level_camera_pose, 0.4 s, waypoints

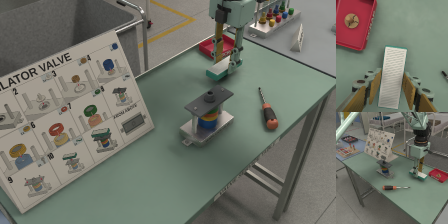R 195 681 1040, 0 100 0, 71 0 -71, 48. Camera 736, 0 66 75, 100 0 0
R549670510500600500571500429048

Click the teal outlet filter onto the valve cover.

R541644483500600500571500429039
